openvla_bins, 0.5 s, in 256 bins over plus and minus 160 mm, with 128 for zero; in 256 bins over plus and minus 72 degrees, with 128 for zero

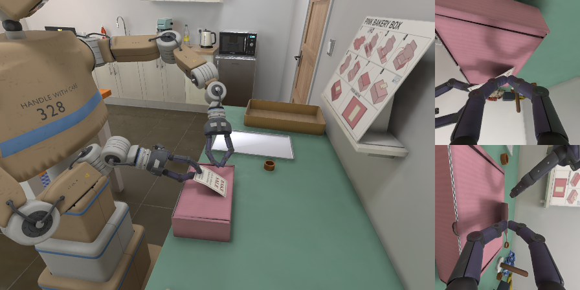R -63 83 699, 92 28 28, 39 -77 -51, 0, tips 0 -6 146, 0 6 147. L 9 60 753, 7 99 -11, 99 -5 14, 0, tips 0 7 145, 0 -7 146. Base. Camera 573, 2 -85 -52

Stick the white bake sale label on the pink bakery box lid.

125 139 134 130 115 149 0 128 128 128 128 128 128 127 158 105 128 128 128 0 128 128 128 128 128 128 128 128 128
